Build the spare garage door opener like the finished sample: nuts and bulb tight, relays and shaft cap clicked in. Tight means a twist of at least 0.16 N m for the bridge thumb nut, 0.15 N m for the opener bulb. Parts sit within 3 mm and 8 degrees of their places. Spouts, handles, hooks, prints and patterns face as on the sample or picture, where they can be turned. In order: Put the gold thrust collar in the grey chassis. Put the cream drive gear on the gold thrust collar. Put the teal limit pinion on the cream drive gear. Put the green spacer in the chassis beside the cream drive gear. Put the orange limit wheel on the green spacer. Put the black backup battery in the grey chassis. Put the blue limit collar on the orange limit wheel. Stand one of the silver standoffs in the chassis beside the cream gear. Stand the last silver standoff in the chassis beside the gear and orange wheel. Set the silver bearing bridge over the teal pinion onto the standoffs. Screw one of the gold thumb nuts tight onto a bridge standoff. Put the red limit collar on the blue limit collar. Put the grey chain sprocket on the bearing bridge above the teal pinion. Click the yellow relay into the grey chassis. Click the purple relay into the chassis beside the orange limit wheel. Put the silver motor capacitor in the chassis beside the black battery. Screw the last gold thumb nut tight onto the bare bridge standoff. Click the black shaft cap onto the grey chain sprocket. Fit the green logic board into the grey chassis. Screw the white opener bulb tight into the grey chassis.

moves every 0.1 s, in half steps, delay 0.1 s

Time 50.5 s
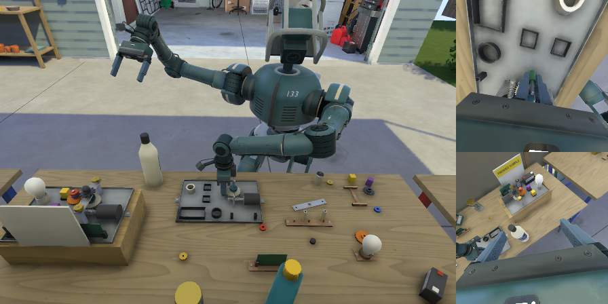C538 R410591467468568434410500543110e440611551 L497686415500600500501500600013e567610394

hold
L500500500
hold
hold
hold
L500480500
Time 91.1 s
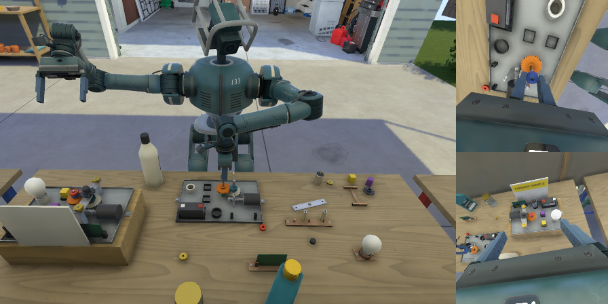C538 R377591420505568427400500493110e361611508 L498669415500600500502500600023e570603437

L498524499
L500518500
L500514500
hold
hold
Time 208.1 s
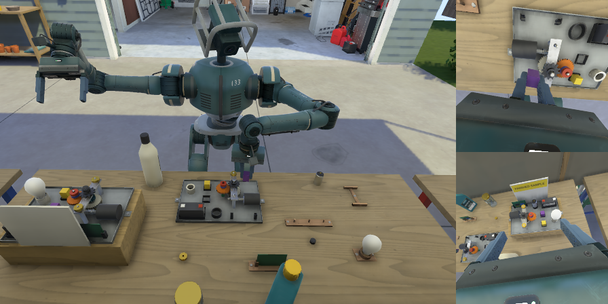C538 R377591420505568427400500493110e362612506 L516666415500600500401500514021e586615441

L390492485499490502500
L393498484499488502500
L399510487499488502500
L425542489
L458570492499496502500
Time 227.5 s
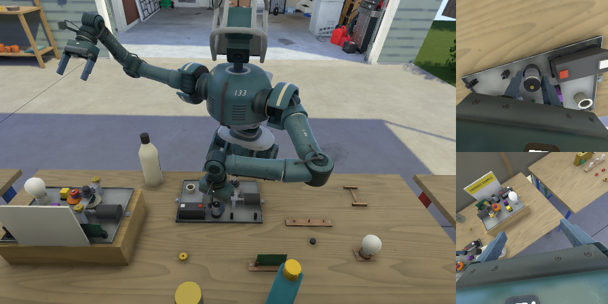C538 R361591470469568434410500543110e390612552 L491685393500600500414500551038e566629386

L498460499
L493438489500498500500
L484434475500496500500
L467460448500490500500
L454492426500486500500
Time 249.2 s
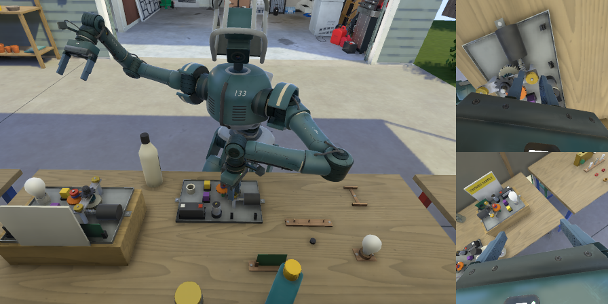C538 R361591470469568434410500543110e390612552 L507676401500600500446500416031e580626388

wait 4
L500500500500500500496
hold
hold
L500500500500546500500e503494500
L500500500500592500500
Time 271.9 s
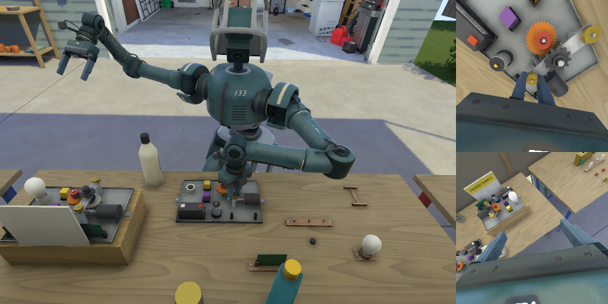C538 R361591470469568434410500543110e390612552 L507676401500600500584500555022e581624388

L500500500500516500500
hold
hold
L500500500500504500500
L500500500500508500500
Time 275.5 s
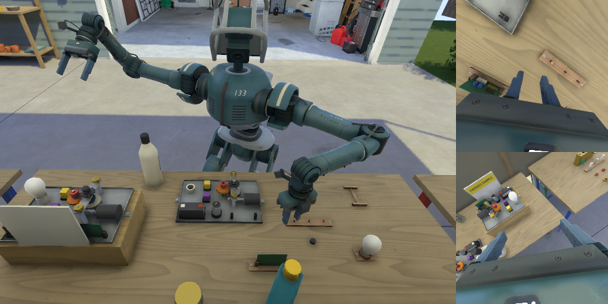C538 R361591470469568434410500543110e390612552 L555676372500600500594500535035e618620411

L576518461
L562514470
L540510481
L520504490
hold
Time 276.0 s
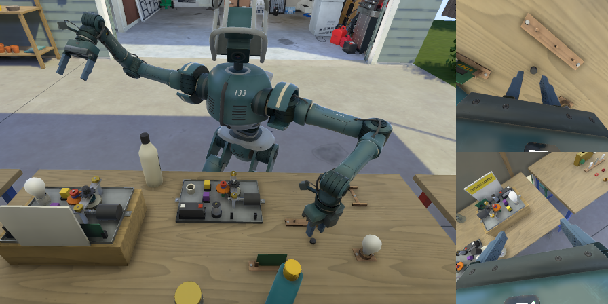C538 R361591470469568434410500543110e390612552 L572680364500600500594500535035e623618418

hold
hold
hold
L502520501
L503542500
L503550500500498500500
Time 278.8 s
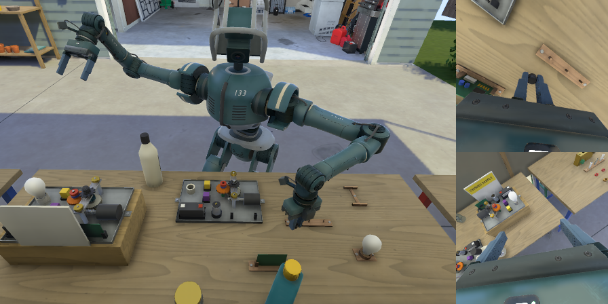C538 R361591470469568434410500543110e390612552 L555680372500600500593500536017e619620413

L418474550e461500459
L420472554e455498457
L425474560
L427474564500500500500
L430476567
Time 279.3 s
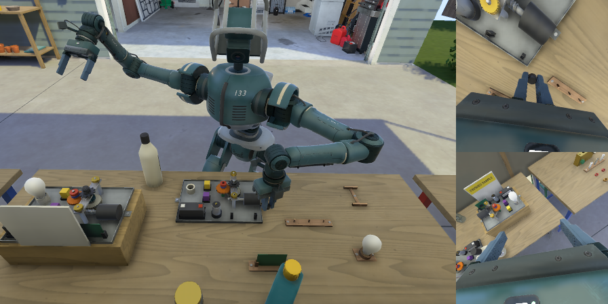C538 R361591470469568434410500543110e390612552 L533673387500600500593500536017e608621402

L433476569
L436476572
L438476573e421488461
L440478570501500498500
L445480564
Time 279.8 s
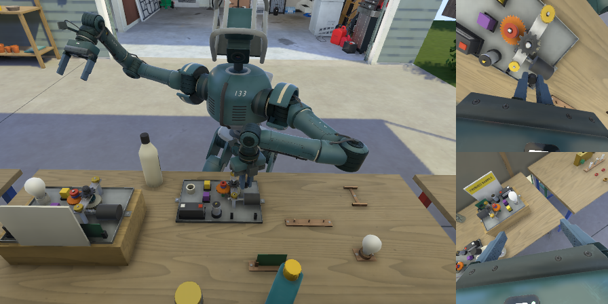C538 R361592470469568434410500543110e390612552 L515667405500600500593500536017e591620391

L458484551
L471490533
L486496514
hold
L500500500
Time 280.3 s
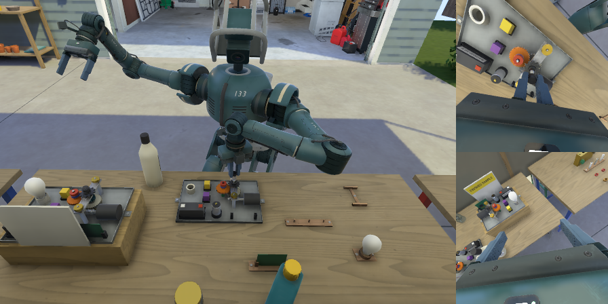C538 R361591470469568434410500543110e390613552 L507664415500600500593500536017e576618386

hold
L500502500
L501514498
L500526497
L500526497
L501522498
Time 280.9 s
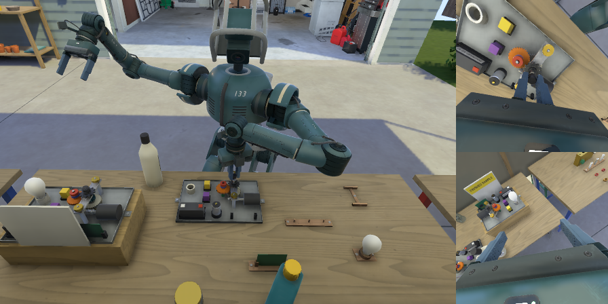C538 R361591470469568434410500543110e390613552 L507667415500600500593500536017e576619386

L500516500
L500512500
L500508500
hold
hold
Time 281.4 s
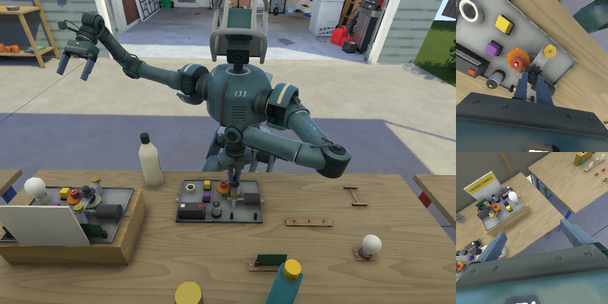C538 R361591470469568434410500543110e390613552 L507670415500600500593500536017e576621387

L500506500
L500512500
L500514500
L500514500
L500516500
L498520499
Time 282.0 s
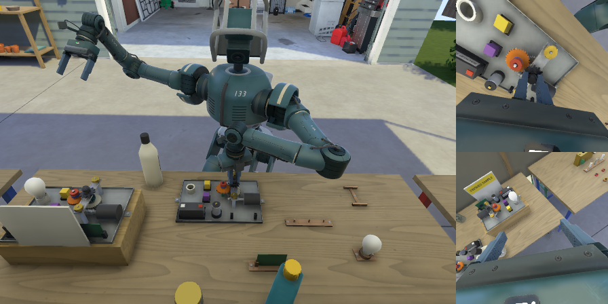C538 R361591470469568434410500543110e390612552 L507672415500600500593500536017e577622387

hold
hold
hold
L498508499
L498500499
L498498499
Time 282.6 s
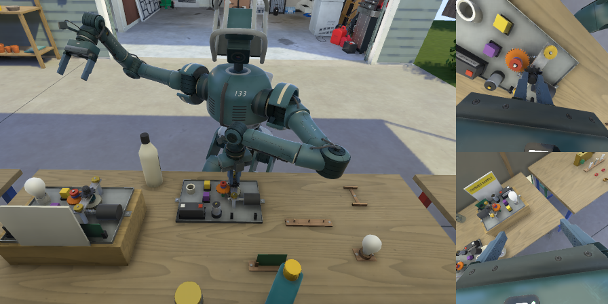C538 R361592470469568434410500543110e390613552 L507672415500600500593500536017e577623387

hold
hold
hold
L498498499500500500510
L498498499500500500509
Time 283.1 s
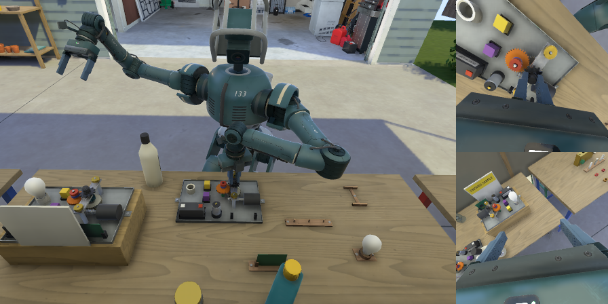C538 R361591470469568434410500543110e390613552 L507672415500600500593500536017e576623387

L500498500
hold
hold
hold
L500482500
L501462496500498500497
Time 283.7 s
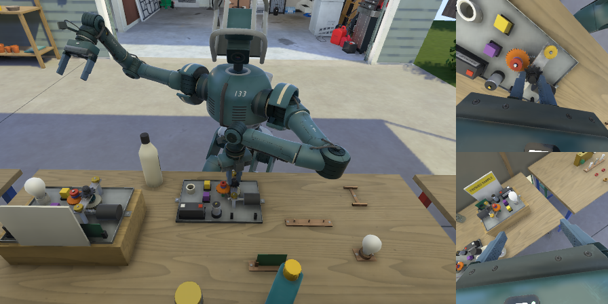C538 R361591470469568434410500543110e390613552 L507672415500600501593500536026e576622387

L506444482503492502500
L514442466508484506500
L520460449509476507500
L521482440511470509500
L521494438513468510500e560500524
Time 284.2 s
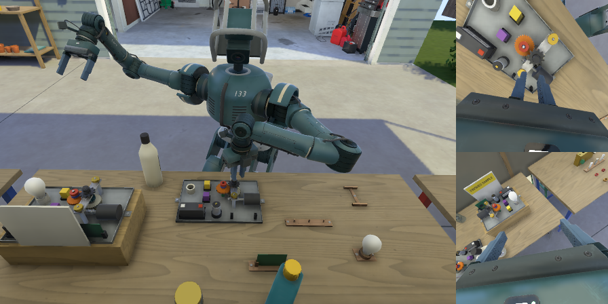C538 R361591470469568434410500543110e390613552 L510660406496600505587501549023e584618389

L523494434513466510500
L522494433511468511500
L521494435510468510500
L521494435510468510500
L522494433511468511500
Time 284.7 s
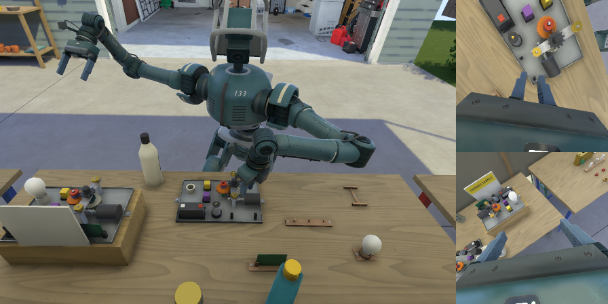C538 R361591470469568434410500543110e390612552 L516658389483598513569502573023e597619394

L522494433509468512500
L522494433509468512500
L520492432507468513500
L522492430506468515500
L522492430505470514500
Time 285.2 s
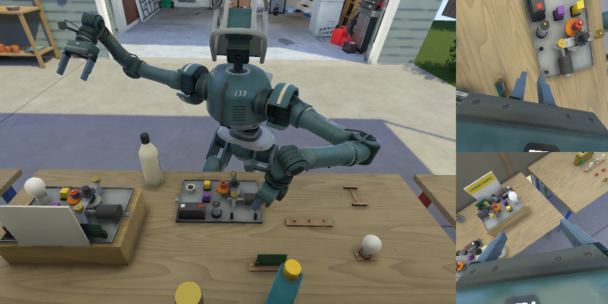C538 R361591470469568434410500543110e390612552 L522656371468594514544502590023e604620399

L520492432505470514500
L519492431503468515500
L522494430503468515500
L522494433505470514500
L519494436505472514500
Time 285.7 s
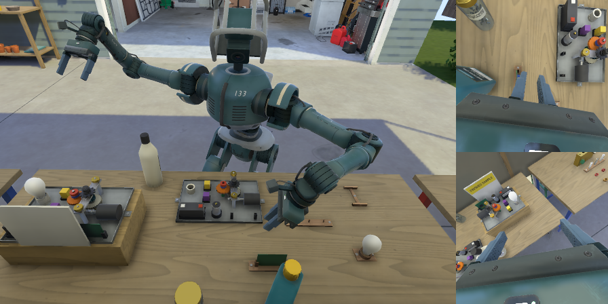C538 R361591470469568434410500543110e390612552 L528655352453588506517502599023e607620401

L515494451504478511500
L509496469502484507500
L504498485
hold
hold
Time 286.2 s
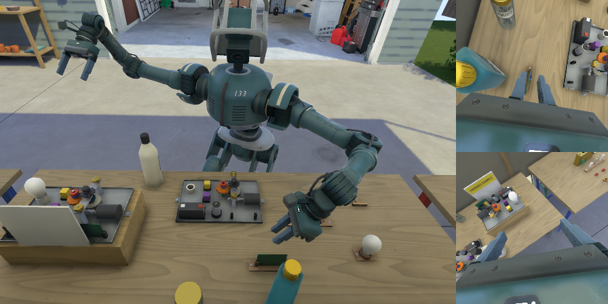C538 R361591470469568434410500543110e390612552 L531654343447585501502500600023e606621401

L500500500
L500502500
L503516500
L504536501
L507556501
L507566501e509506507
L504570501
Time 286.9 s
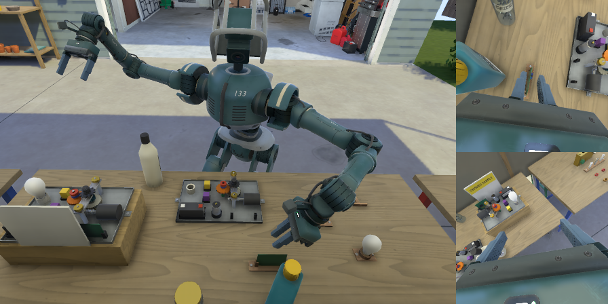C538 R361591470469568434410500543110e390612552 L532661343447585501502500600023e607622402

L501564498
L500554500
L500540500500498500500
L500530500
L500526500
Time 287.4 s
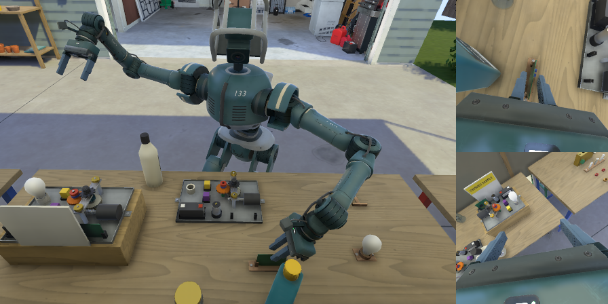C538 R361591470469568434410500543110e390612552 L533676343447585501502500600023e608625402

L500516500
hold
hold
L500498500500500500477
hold
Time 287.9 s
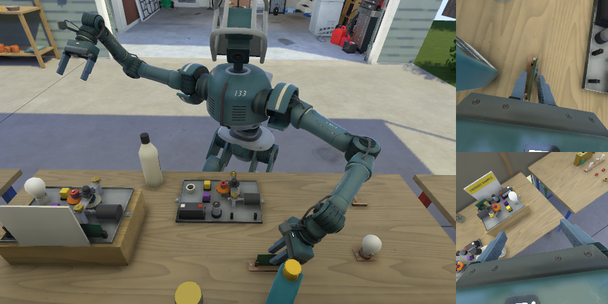C538 R361591470469568434410500543110e390612552 L533680343447585501501500600023e608626402

hold
hold
hold
hold
hold
hold
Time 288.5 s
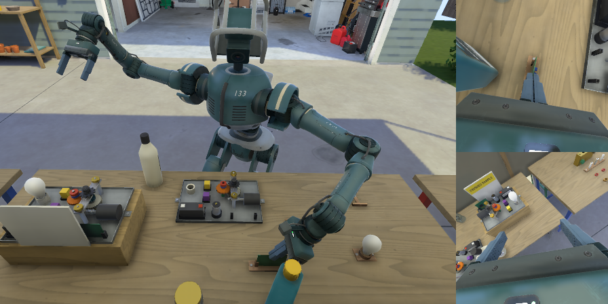C538 R361591470469568434410500543110e390612552 L533680344447585501502500600000e608626402

L498482499
L500458500
L501430498
L502412501
L498400509
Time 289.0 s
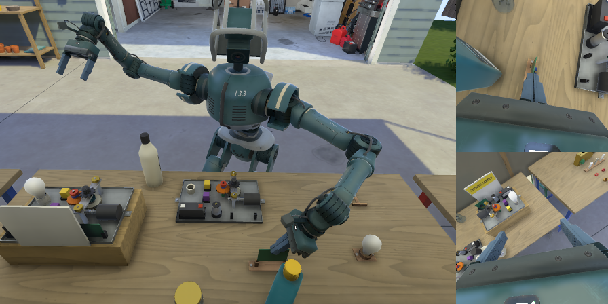C538 R361591470469568434410500543110e390612552 L533669343447585501501500600000e608624402

L494406521
L480448548
L467492578
L462524594
L462534594500502500500
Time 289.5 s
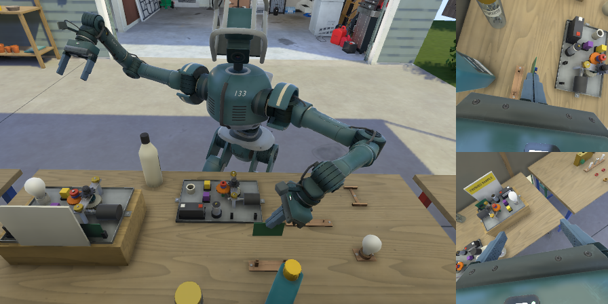C538 R361591470469568434410500543110e390612552 L528655355447585500501501600000e611620405

L460538593
L461536592
L464534588503500500500
L466530582
L473524563
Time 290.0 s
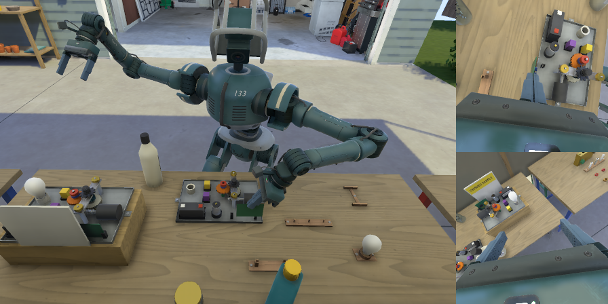C538 R361591470469568434410500543110e390612552 L518663377447585500502501600000e616621409

L481516544
L490508523
hold
hold
hold
hold
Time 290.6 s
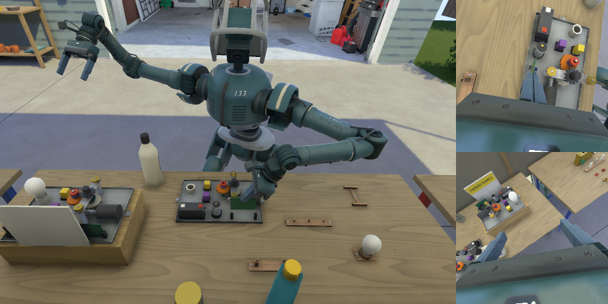C538 R361591470469568434410500543110e390612552 L514667388447585501502500600000e615622409

L503516500
L504530498
L504532498
L501524498
L500518500
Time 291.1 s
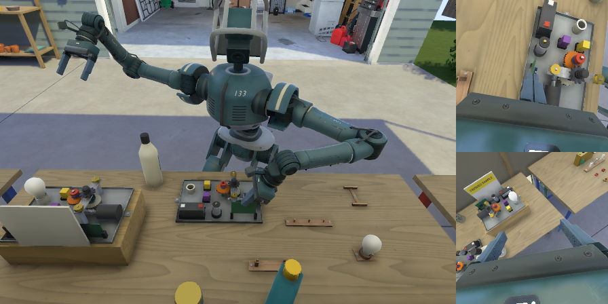C538 R361591470469568434410500543110e390612552 L515672387447585501502500600000e615623409

L500514500
L497514500
hold
hold
L497510500e500494497
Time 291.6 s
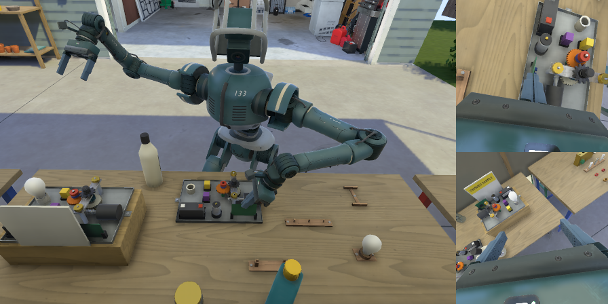C538 R361591470469568434410500543110e390612552 L515675387447585501502500600000e615623409

L497520500
L497522500
L497520500
L496518499
L496516499
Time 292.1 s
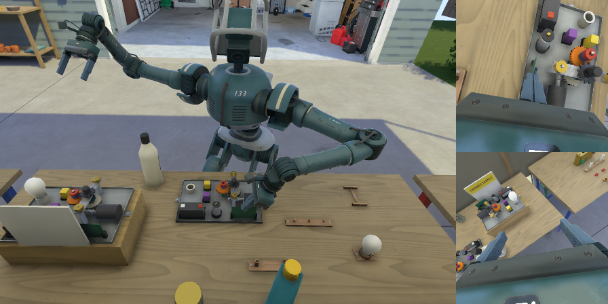C538 R361591470469568434410500543110e390612552 L515679388447585501502500600000e615623409

L496516499
L496520499
L496522499
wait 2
L496528499
L496532499
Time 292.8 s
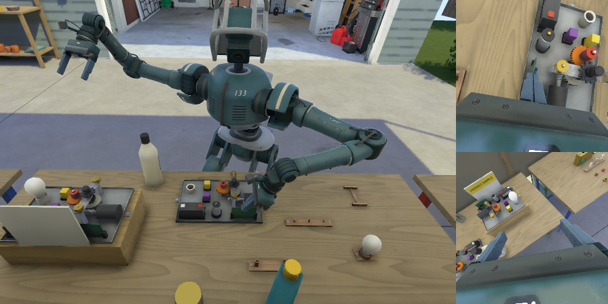C538 R361591470469568434410500543110e390612552 L515679387446584501502500600000e615623409

L496534499
hold
hold
L496540499
L496544499
L496546499
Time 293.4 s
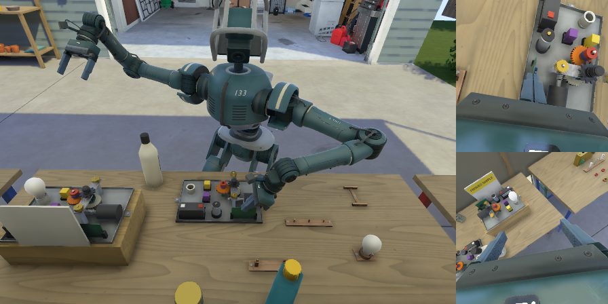C538 R361591470469568434410500543110e390612552 L515679387446584501502501600000e616623409

hold
hold
L496534499
L496524499
L496512499
L496504499501500496510
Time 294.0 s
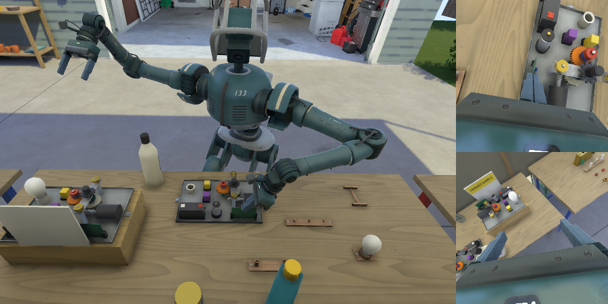C538 R361591470469568434410500543110e390612552 L515679387445584501502500600000e616623410

L496502499
hold
hold
hold
hold
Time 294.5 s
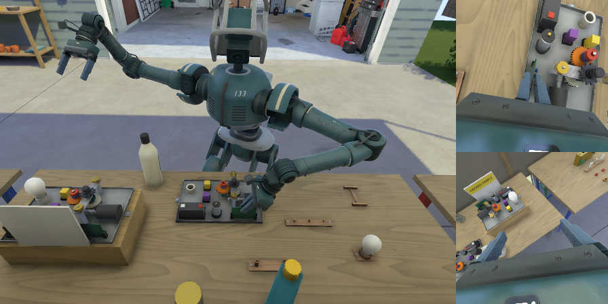C538 R361591470469568434410500543110e390612552 L514679387446584501502500600010e615623409

L500486500
L500474500
L497474495
L495482491
L496490492
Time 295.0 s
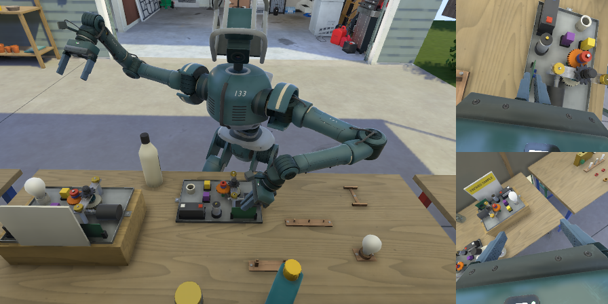C538 R361591470469568434410500543110e390612552 L514675387447585501502500600010e615623409

hold
L500500500
L500500500500500500490
hold
L500502500
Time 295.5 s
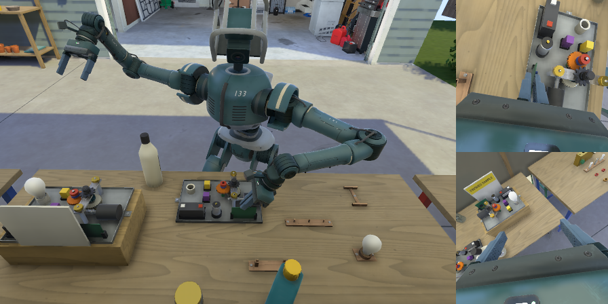C538 R361591470469568434410500543110e390612552 L514674386447585501502500600001e615623408

hold
hold
hold
L500508500
L500516500
L500520500
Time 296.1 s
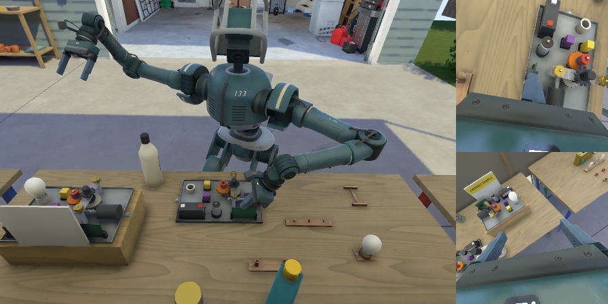C538 R361591470469568434410500543110e390612552 L514675386447585501502500600000e615623408

L500518500
L500524500
L500528500
L500528500
hold
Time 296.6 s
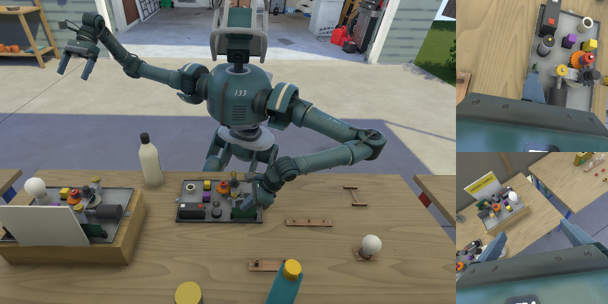C538 R361591470469568434410500543110e390612552 L514676386445584501502501600000e615623408

hold
L499512502501500496514
L499498502
L499486502
L499478502
L499482502
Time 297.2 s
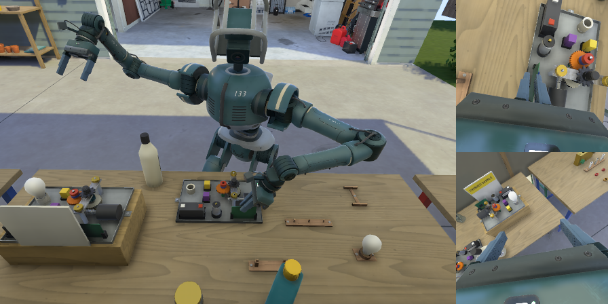C538 R360592470469568434410500543110e390612552 L514675386447585501502500600011e614623408

L500492500
hold
hold
L506484499
L517468495500500497540
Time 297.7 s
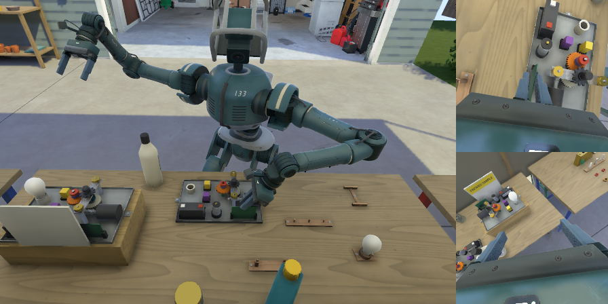C538 R361591470469568434410500543110e390612552 L514672386447585501502500600014e614623408

L544468483499500492540
L572480473500500487540
L592488468501500486540
L596490466500500484538
L597492464500500484500
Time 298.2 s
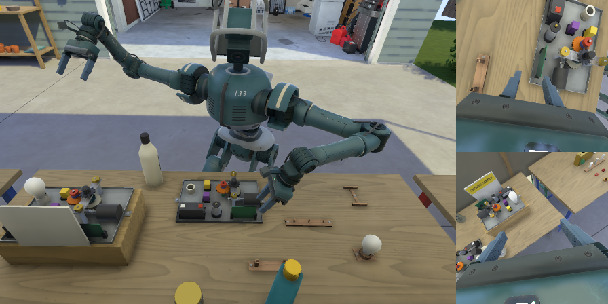C538 R361591470469568434410500543110e390612552 L530666380455589501502500600048e620619414

L598492465500500484500
L598492465500500484500
L600492464499500482500
L597492464499500482500
L600492464498500483500
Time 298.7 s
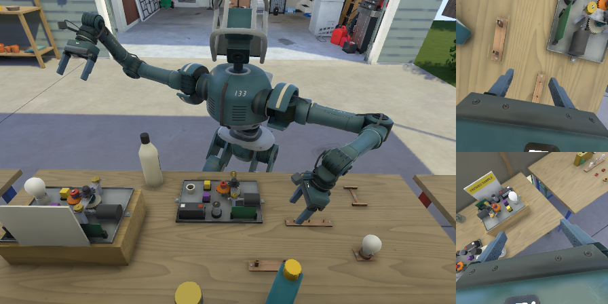C538 R361591470469568434410500543110e390612552 L554664372467594501502500600073e626616423

L600492464500500484500
L600492464501500483500
L598492463499500482500
L597492464498500483500e503504500
L598490465498500483500e500506497
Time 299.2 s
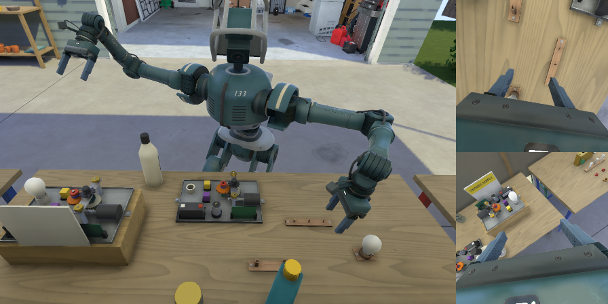C538 R361591470469568434410500543110e390612552 L583661361484599500502500600073e628615427

L600490464500500484500
L594492464500500484500
L584494467500500484500
L564494477499500489500
L545496485499500492500
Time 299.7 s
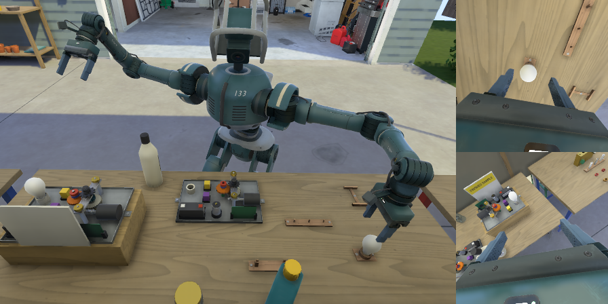C538 R361591470469568434410500543110e390612552 L608659353497600501502499600073e627616425

L522498492
L507500495
hold
hold
L499520502
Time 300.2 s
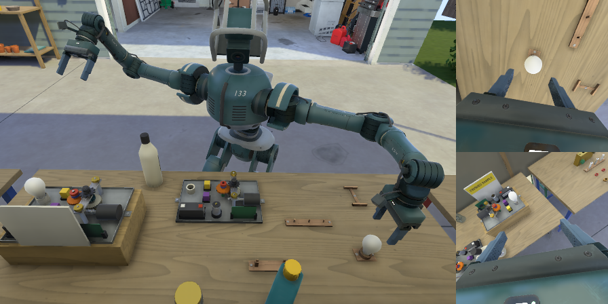C538 R361591470469568434410500543110e390612552 L612658351500600500502500600073e627616424

L498544503
L499564504
L499572502
L499566502
L499552502
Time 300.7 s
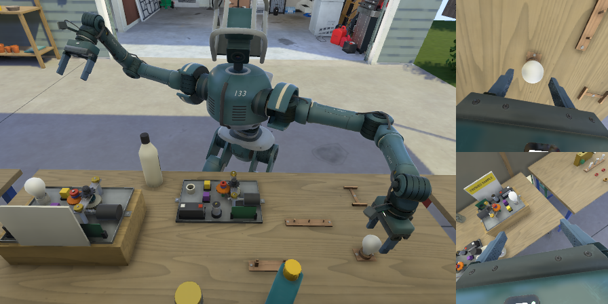C538 R361591470469568434410500543110e390612552 L612672352500600500503500600073e627616426

L500538500
L500530500
L498518499
hold
L500500500
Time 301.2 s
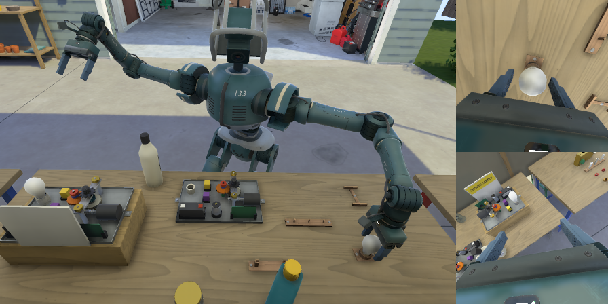C538 R361591470469568434410500543110e390612552 L612680352500600500503500600073e627616425

L502498501500498500474
hold
L500500500
hold
hold
